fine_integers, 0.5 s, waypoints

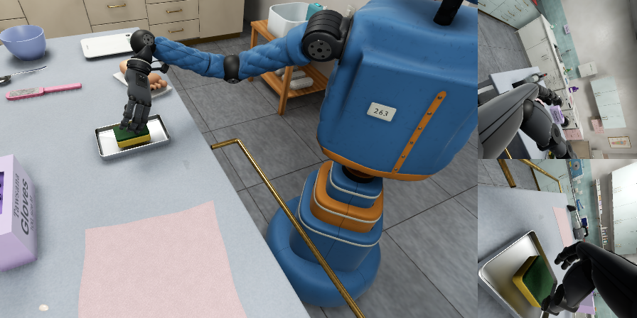R 344 -711 950, 45 -36 -82, 68 73 6, 69, tips 17 4 124, 27 89 124, 6 89 124, -16 89 121. L 518 55 1317, -21 -96 16, -88 26 39, 96, tips 17 13 122, 29 -106 123, 6 -107 125, -18 -107 121. Camera 896 -223 1514, -67 -19 -72, -33 94 5
34367,-71133,95048,9584,23519,-2251,6871,1694,394,12373,2745,8924,12443,560,8907,12422,-1638,8915,12091,51822,5527,131695,11250,-9269,7844,9600,1683,1261,12196,2905,-10595,12350,560,-10687,12460,-1800,-10705,12098

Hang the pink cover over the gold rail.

34411,-71139,99842,9581,23531,-2262,6876,1687,429,12375,2717,8953,12418,560,8900,12427,-1591,8925,12085,51889,5425,136422,11254,-9258,7837,9600,1683,1261,12197,2905,-10594,12350,560,-10686,12460,-1800,-10705,12098
